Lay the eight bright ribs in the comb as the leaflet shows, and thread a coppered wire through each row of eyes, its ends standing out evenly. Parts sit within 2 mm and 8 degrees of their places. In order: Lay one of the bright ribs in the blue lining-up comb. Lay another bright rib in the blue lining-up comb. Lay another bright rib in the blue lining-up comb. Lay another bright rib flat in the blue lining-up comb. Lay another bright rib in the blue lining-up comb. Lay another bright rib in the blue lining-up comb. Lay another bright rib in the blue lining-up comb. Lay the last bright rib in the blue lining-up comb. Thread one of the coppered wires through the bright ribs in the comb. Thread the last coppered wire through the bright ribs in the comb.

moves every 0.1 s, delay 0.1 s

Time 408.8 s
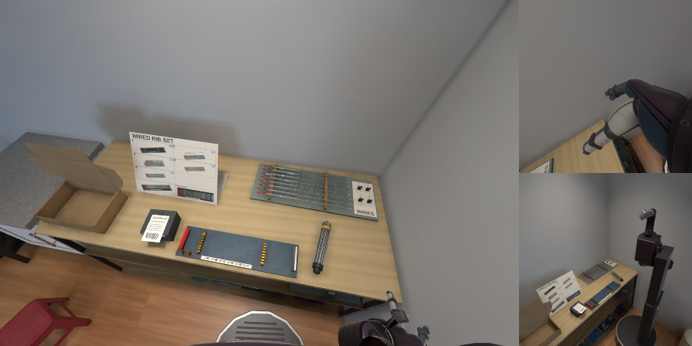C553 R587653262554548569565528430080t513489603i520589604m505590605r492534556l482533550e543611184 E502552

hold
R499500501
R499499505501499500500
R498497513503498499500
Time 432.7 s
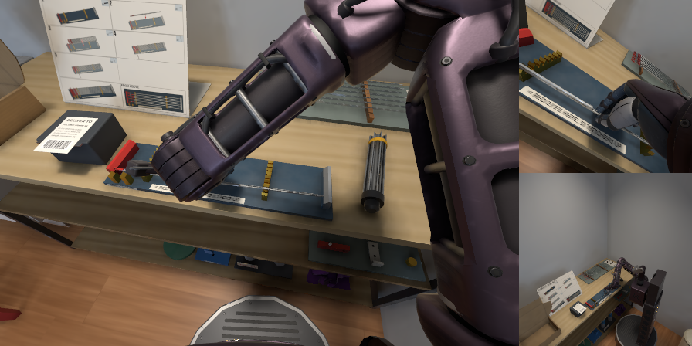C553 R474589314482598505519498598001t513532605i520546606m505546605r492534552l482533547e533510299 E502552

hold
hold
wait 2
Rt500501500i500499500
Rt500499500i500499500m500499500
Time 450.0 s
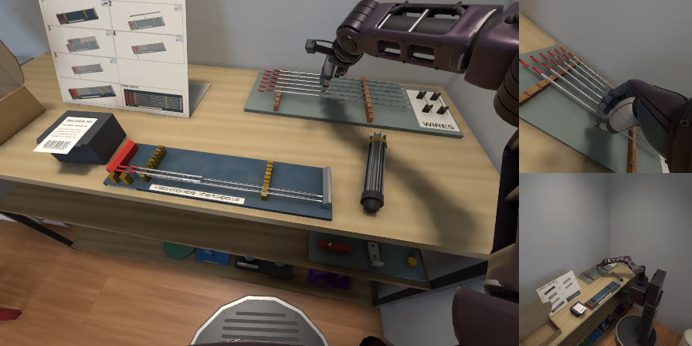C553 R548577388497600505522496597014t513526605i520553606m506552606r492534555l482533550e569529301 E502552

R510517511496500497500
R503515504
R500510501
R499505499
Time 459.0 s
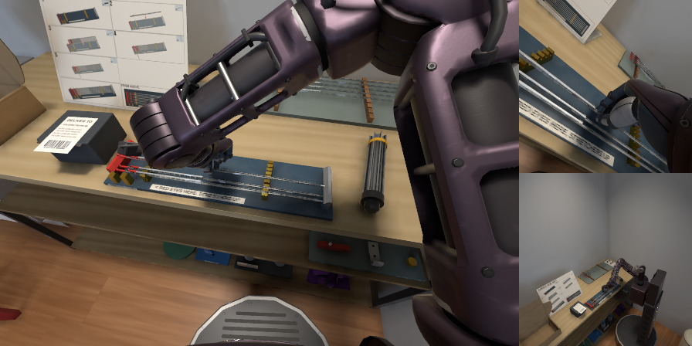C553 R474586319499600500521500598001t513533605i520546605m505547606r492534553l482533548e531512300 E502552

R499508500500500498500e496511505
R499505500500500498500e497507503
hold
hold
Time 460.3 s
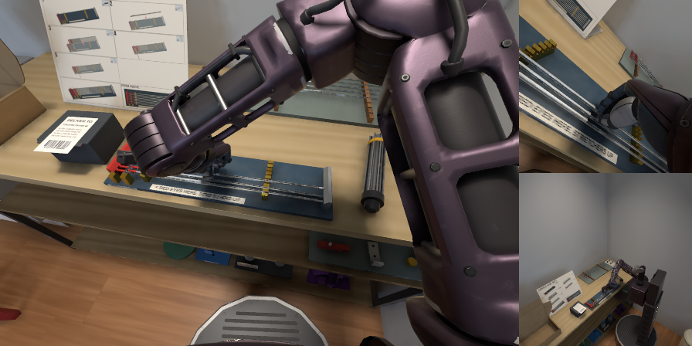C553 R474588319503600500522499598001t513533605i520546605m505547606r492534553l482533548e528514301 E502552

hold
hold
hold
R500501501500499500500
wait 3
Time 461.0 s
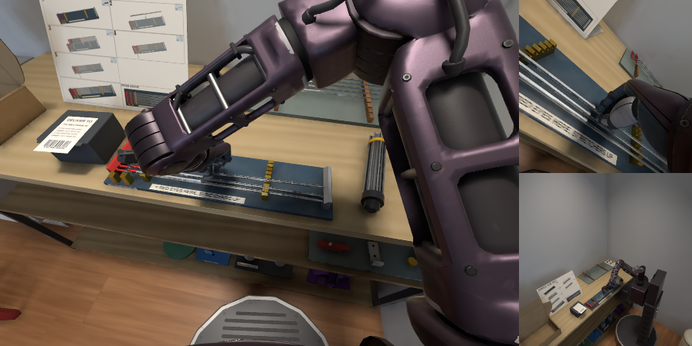C553 R474588319503600500521500598001t513533605i520546605m505547606r492534553l482533548e528514301 E502552

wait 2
Rt501502500i500499500m500499500
Rt499500500i500499500m500499500
Rt500498500i500502500m500502500
Rt500495500i500504500m500504500
Rt500492499i500507499m500507499r500500501l500500501
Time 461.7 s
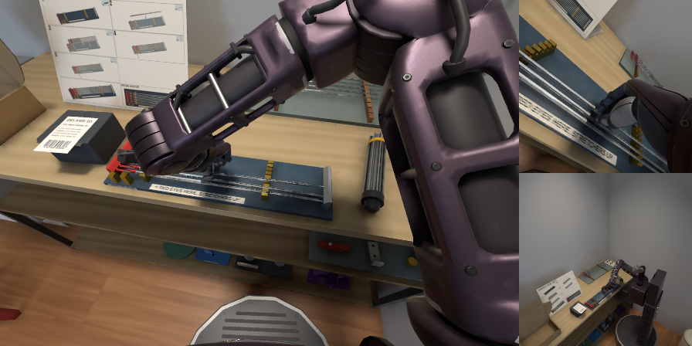C553 R474588319503600500521500598003t513532605i520547606m505548606r492534553l482533548e528514301 E502552

Rt500492500i500505500m500505500
Rt500492500m500502500r500500502
Rt500497500l500500501
Rt500501500l500500501
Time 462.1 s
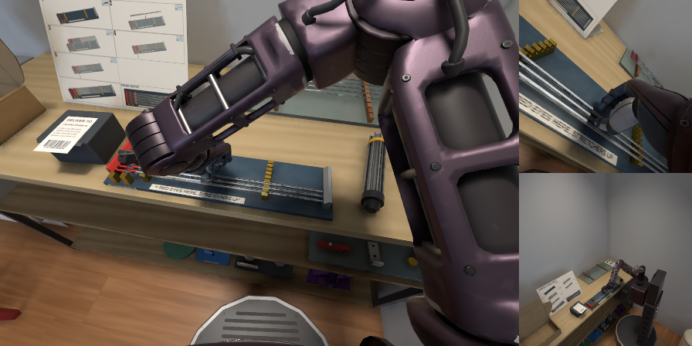C553 R474588319503600500521500598016t513524604i520553606m505553606r492534554l482533549e528514301 E502552

hold
R500497500l500500501
R500491500
R500484502
R501480507
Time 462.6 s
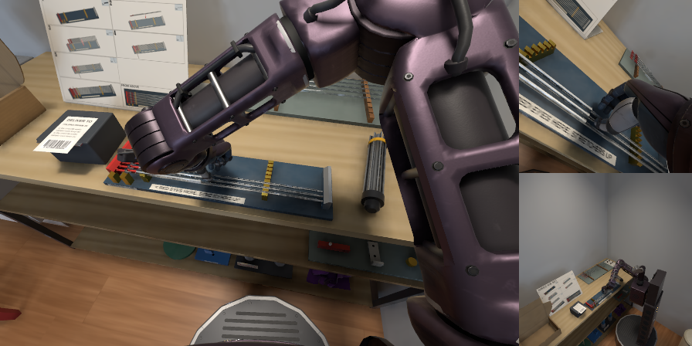C553 R474586319503600500521500598014t513526604i520553606m505553606r492534555l482533550e529512300 E502552

R505478513502500501500e512489495
R512478520504500502500e515482491
R521481527508500503500e517474484
R531487532513500504500e523476484
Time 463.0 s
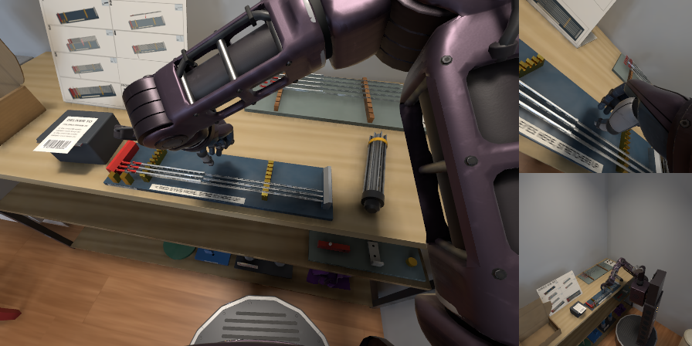C553 R477578326501600503521497598014t513526604i520553606m505553606r492534555l482533550e535506296 E502552

R539492534516500505500e531487490
R542493536517500506500e539499498
R542494536518500506500e542510503
R541495536518501505500
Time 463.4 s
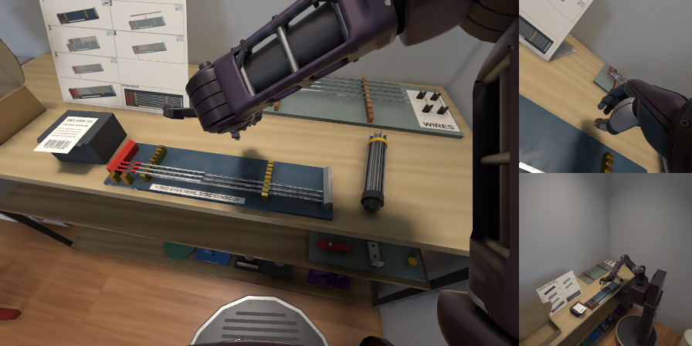C553 R492574341494597524522477595014t513526604i520553606m505553606r492534555l482533550e549504294 E502552

R541495536517501505500
R540495537515500505500
R540496538511500503500
R540498538505500501500e541528500
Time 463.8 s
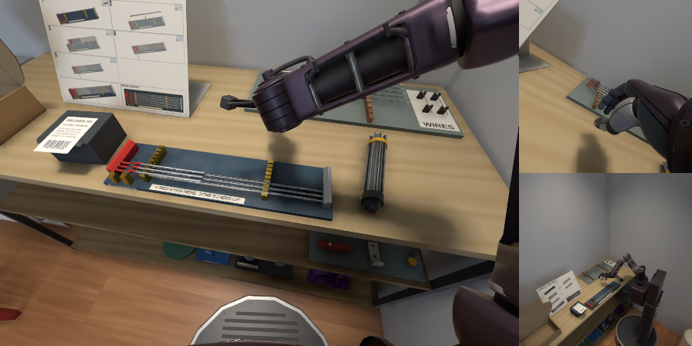C553 R509572356488589545525459588014t513526604i520553606m505553606r492534555l482533550e565511294 E502552

R540500539497500499500e538532500
R541504540490500497500e525524500
R540505541486500496500e512517502
R539504540484500495500e501512505
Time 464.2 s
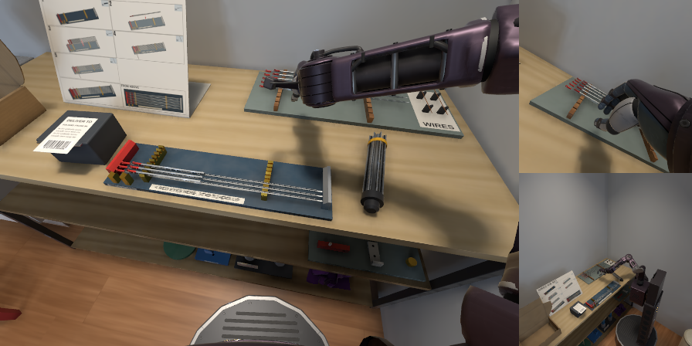C553 R525573372490592538524465590014t513526604i520553606m505553606r492534555l482533550e575520295 E502552

R539504540483500495500e491511510
R539504541483500495500e481513515
R535504538485500496500
R530505533487500497500
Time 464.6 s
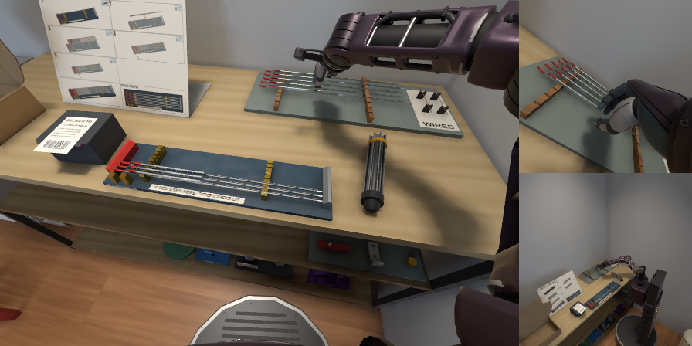C553 R542576388497599516523485596014t513526604i520553606m505553606r492534555l482533550e570526300 E502552

R524506527489500497500
R517511520492500497500
R509516512495500498500
R503517506
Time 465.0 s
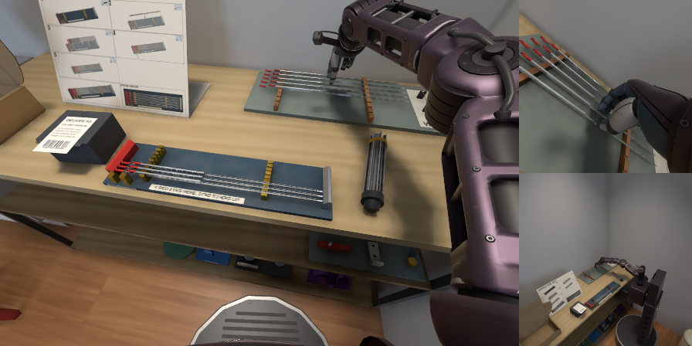C553 R553579397500600502522498597014t513526604i520553606m505553606r492534555l482533550e558537307 E502552

R500513502499500500500
R499506500
R498502499
hold
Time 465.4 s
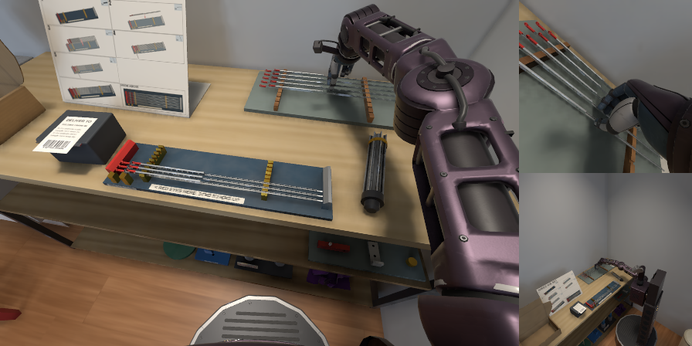C553 R553584398500600500522500597014t513526604i520553606m505553606r492534555l482533550e556540308 E502552

hold
hold
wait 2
R499498498
hold
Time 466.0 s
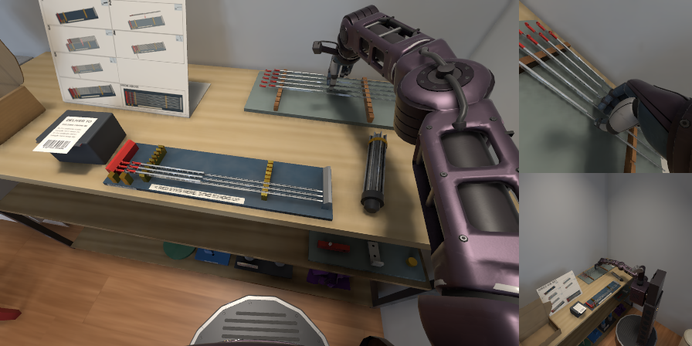C553 R553584398500600500522500597014t513526604i520553606m505553606r492534555l482533550e556540308 E502552

hold
hold
R498504499
R498508499
R499511499
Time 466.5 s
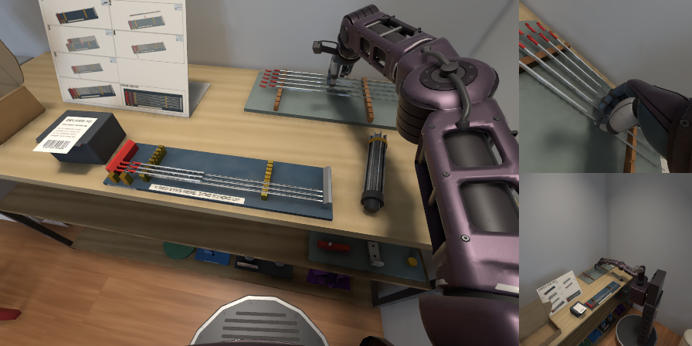C553 R553585398500600500522500597014t513526604i520553606m505553606r492534555l482533550e557541308 E502552

R499511499
R499510499500499500500
R499507499
R499504499
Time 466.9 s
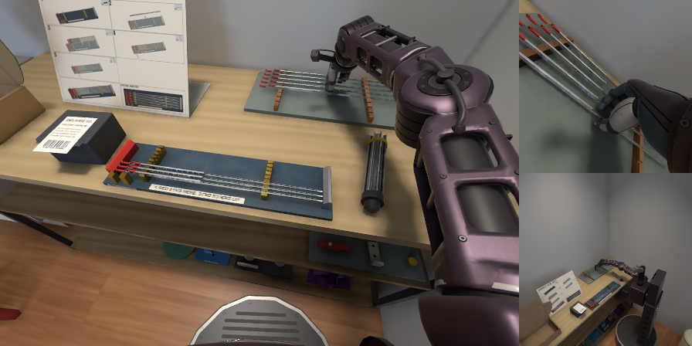C553 R553589398500600500522500598014t513526604i520553606m505553606r492534555l482533550e557543308 E502552

hold
hold
hold
Rt500505500i500494500m500495500
hold
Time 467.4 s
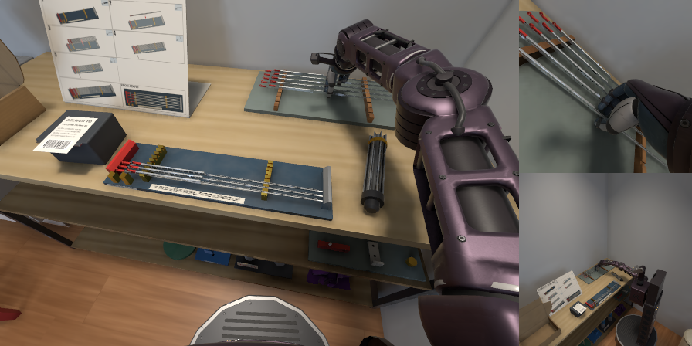C553 R553590398500600500522500598012t513526604i520552606m505551605r492534555l482533550e557543308 E502552

Rt500505500i500494500m500495500
Rt500505500i500493500m500495500
R499499499t500504500i500494500m500495500
Rt500502500m500499500
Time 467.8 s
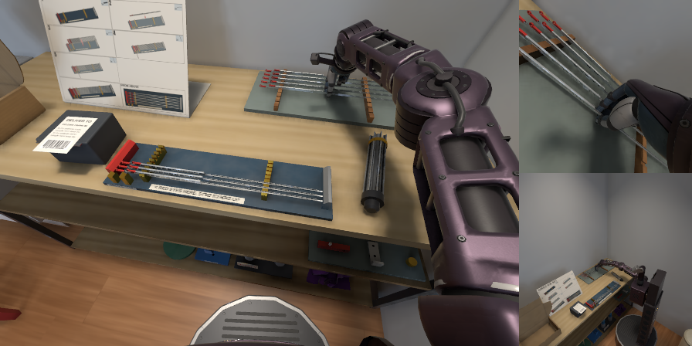C553 R553590398500600500522500598001t513531605i521545606m505545606r492534555l482533550e557543308 E502552

Rt500503498i499498498m500499498r500500499l500500499
Rm500499498l500500498
Rr500500498
Ri499498499
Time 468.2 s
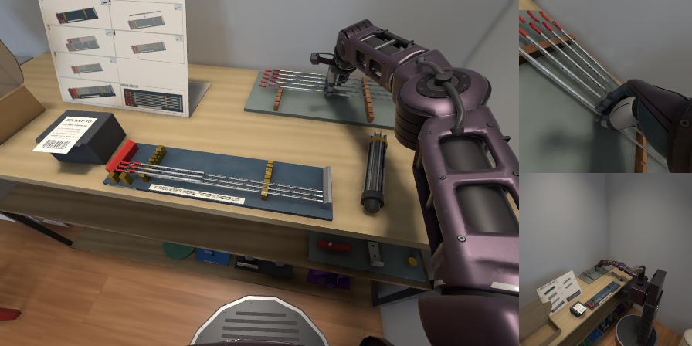C553 R553590398500600500522500598001t513531604i520545605m505546605r492534554l482533549e557543308 E502552

hold
hold
hold
hold
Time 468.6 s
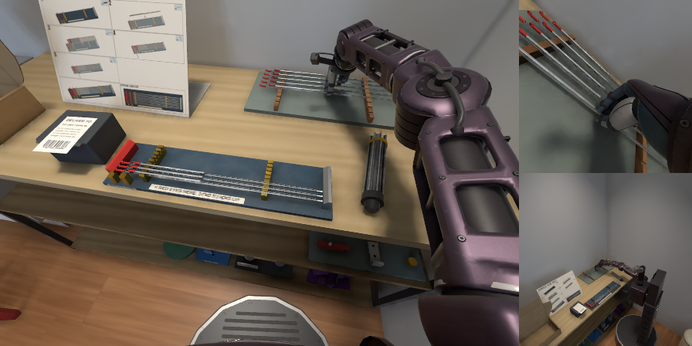C553 R553590398500600500522500598001t512531604i520545605m505546605r492534553l482533548e557543308 E502552

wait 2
R499495499
R499488499
R499480499
R499473499
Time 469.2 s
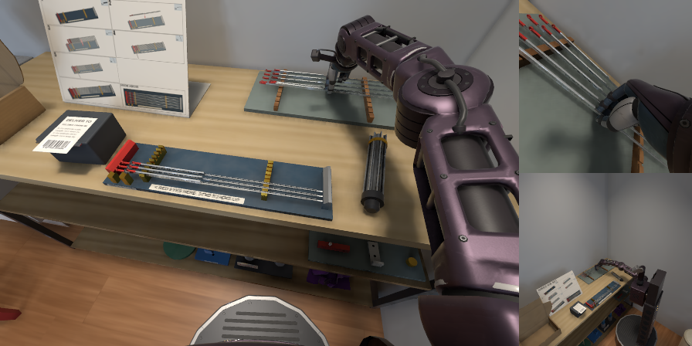C553 R553586398500600500521500598001t512531604i520545605m505546605r492534553l482533548e557541308 E502552

R499471499
R499472499
R499477499
R499484499
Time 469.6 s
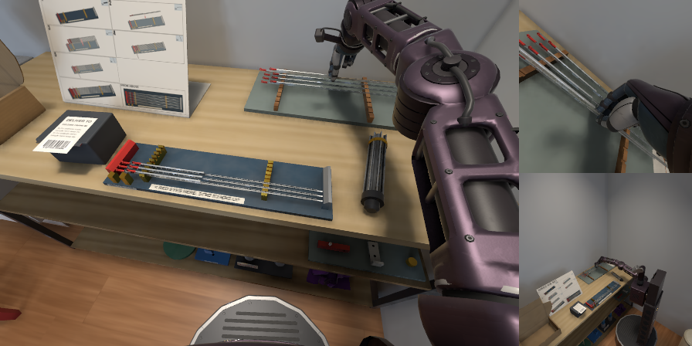C553 R553576398500600500522500598001t512531604i520545605m505546605r492534553l482533548e554537308 E502552

R499490499
hold
hold
hold
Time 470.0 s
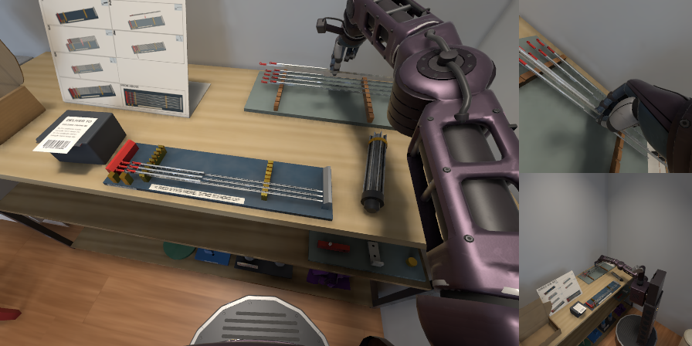C553 R553573398500600500522500598001t512531604i520545605m505546605r492534553l482533548e552537308 E502552

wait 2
R492499493e515487493
R484499485e526479490
R476499475
R469499470500500500500
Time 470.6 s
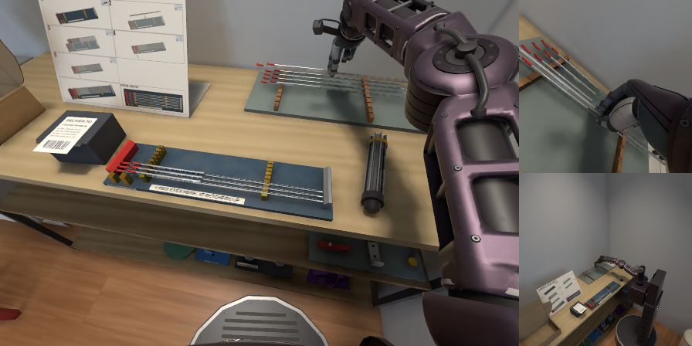C553 R549574395500600500522500598001t512531604i520545605m505546605r492534553l482533548e560530305 E502552

R462499464
R458499461500500499500
R456498459
R455498459e496477491
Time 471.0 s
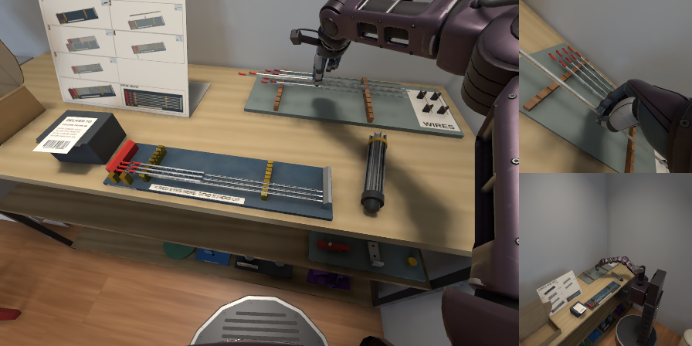C553 R534574381501600501522499598001t512531604i520545605m505546605r492534553l482533548e565520300 E502552

R455499458e491479493
R455499459500499500500e487481494
R455499459e484484496
R455499459e480484497
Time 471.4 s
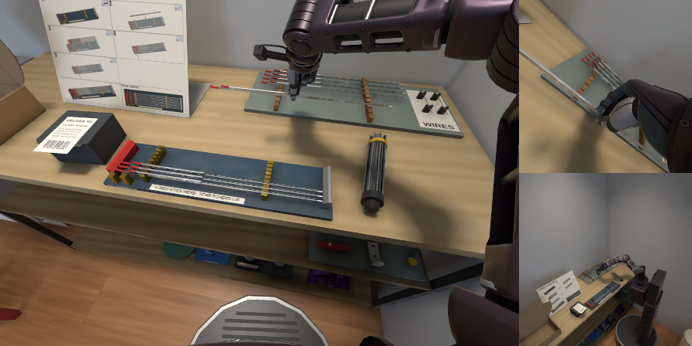C553 R516573365501600502521498598001t512531604i520545605m505546605r492534553l482533548e560512297 E502552

R454499459e476485498
R454499459e472487498
R454499459e469488497
R456500459500500499500e467489497
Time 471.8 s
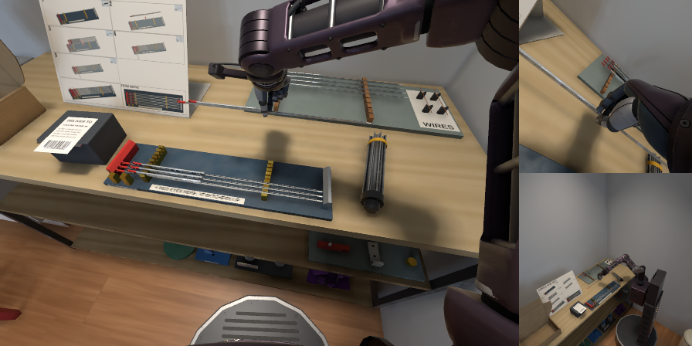C553 R499573349501600502521498598001t512531604i520545605m505546605r492534553l482533548e550507296 E502552

R456500459e465490496
R458502459e462488493
R464508463e466494495
R473514468e476506503
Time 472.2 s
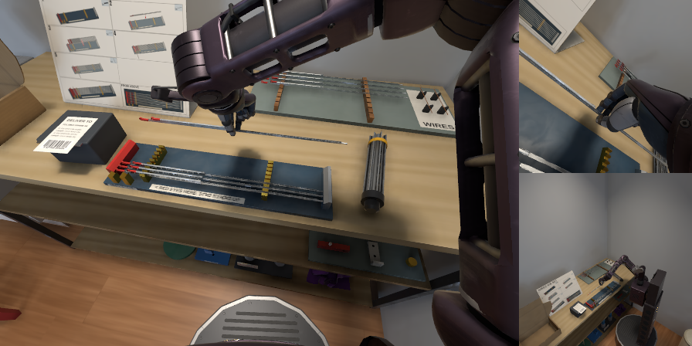C553 R482574333502600502521497598001t512531604i520545605m505546605r492534553l482533548e535503294 E502552

R482520475e486518511
R489522480e491521514
R494519486e495519512
R497514491e498514509
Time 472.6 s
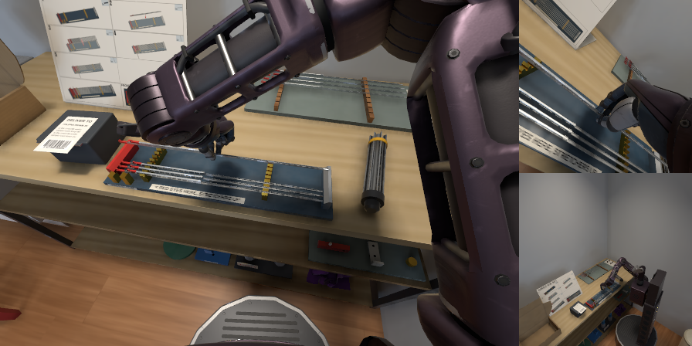C553 R475582323502600502521498598001t512531604i520545605m505546605r492534553l482533548e531510299 E502552

R499508495e499509505
hold
R499500499
hold
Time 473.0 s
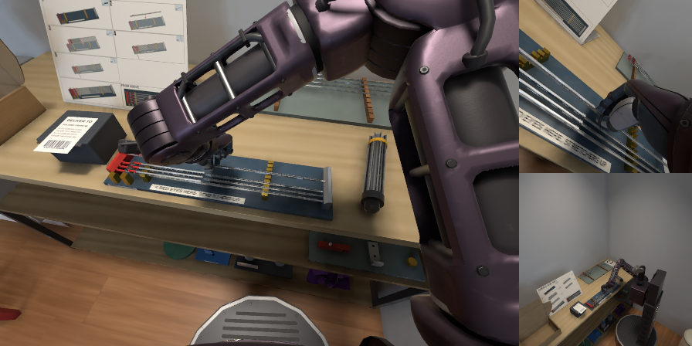C553 R475585322502600502521498598001t512531604i520545605m505546605r492534553l482533548e531512300 E502552

Rt501503500i500499500m500498499r499500499l501500499
hold
hold
hold
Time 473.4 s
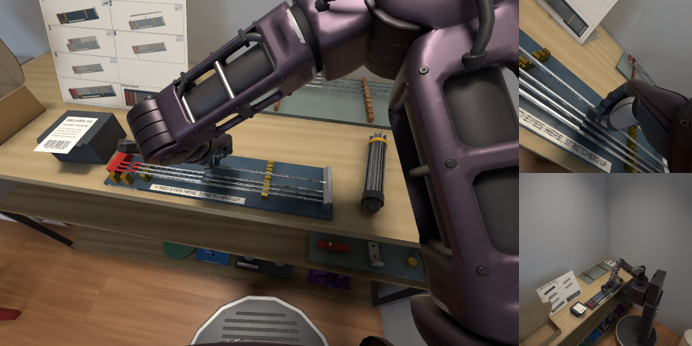C553 R475585322502600502521498598001t513531605i520546606m505545605r491534552l482533547e530512300 E502552

hold
hold
hold
R500501500
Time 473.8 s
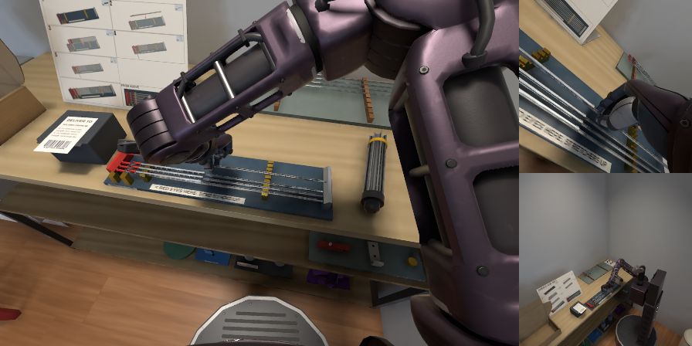C553 R475585322502600502521498598001t513531605i520546606m505545605r491534552l482533547e530512300 E502552

hold
hold
hold
R501503500500496503500
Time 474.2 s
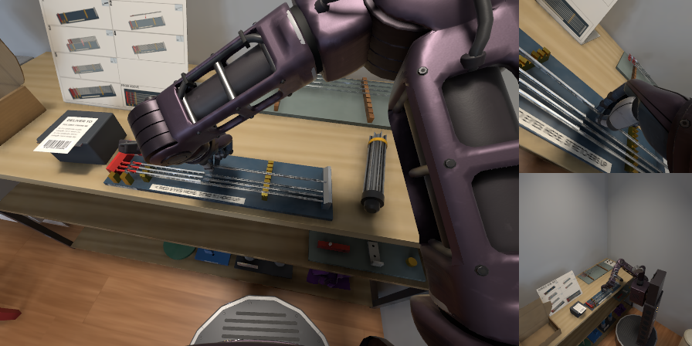C553 R475585322502600502521498598001t513531605i520546606m505545605r491534552l482533547e530512300 E502552

R502507500500493506500e513501502
R502510500e508500501
R500508500499498501500
R499505500
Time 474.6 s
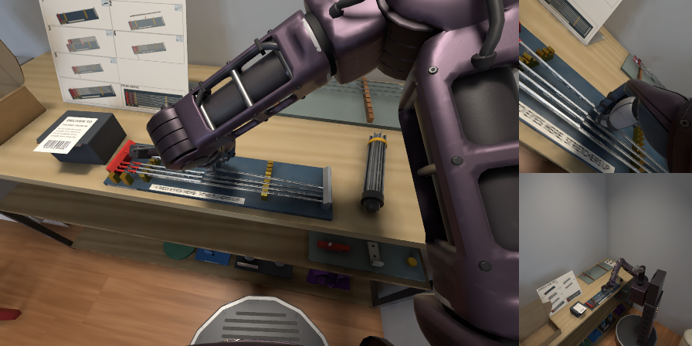C553 R475588322497600501514499599001t513531605i520546606m505545605r491534552l482533547e533513301 E502552

R499502499500500499500
hold
hold
hold
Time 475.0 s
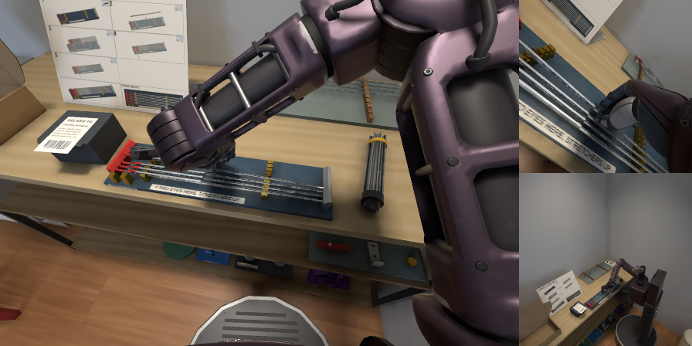C553 R475588322497600501515499599001t513532604i520546606m505545605r491534552l482533547e533513301 E502552

R499499500499498498500
R499497500499497497500e501503502
R498498499499498497500e501507504
R499502499500499497500i499497499m500499500
Re499507503
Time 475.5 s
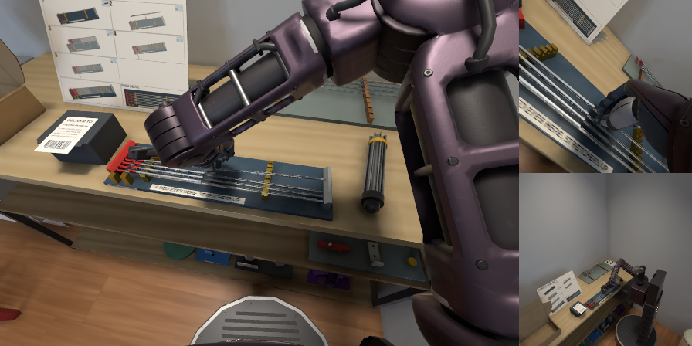C553 R475588322501600500512500599001t513531605i520546606m505545605r491534552l482533547e533515302 E502552

hold
hold
hold
hold
R500501500501500501500e500497499
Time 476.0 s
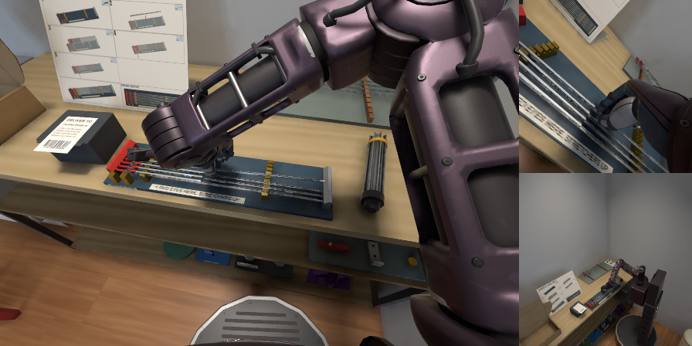C553 R475588322502600500511500599001t513531605i520546606m505545605r491534552l482533547e533516302 E502552

R500501500501500502500e500495498
Re500496498
hold
hold
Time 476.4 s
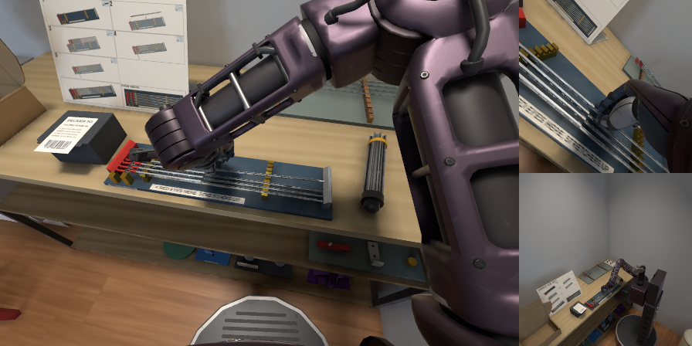C553 R475588322500600501511499599001t513531605i520546606m505545605r491534552l482533547e533514302 E502552

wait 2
R500501500501500501500e500497499
R500501500501500502500e500495497
Re500496498
R500501500500500501500
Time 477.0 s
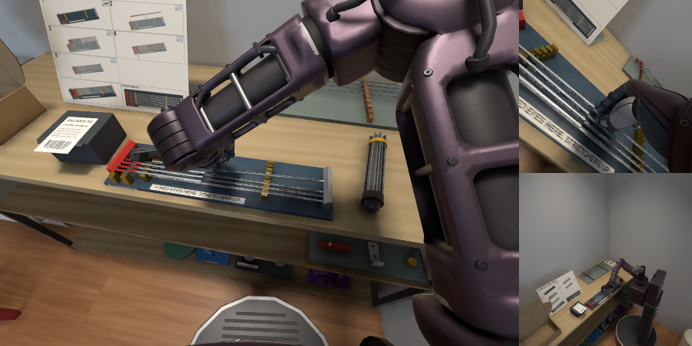C553 R475588322498600502511498599001t513531605i520546606m505545605r491534552l482533547e533513301 E502552

hold
hold
Rt499504499i500498499
hold
